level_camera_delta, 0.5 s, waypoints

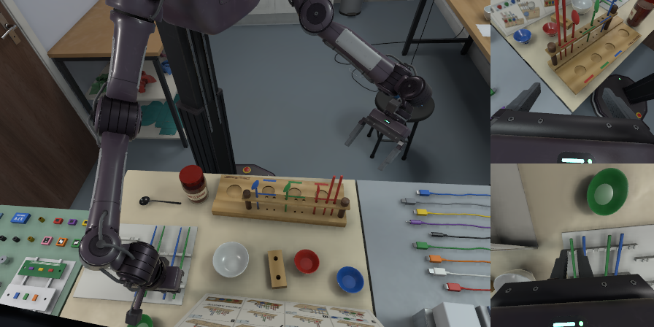R -259 760 230, 0 100 6, -100 -1 9, 16. L 292 674 567, -57 71 -41, -58 0 81, 110. Base. Camera 831, -7 77 63, 100 9 0

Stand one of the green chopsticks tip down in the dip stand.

R499547502501500499500
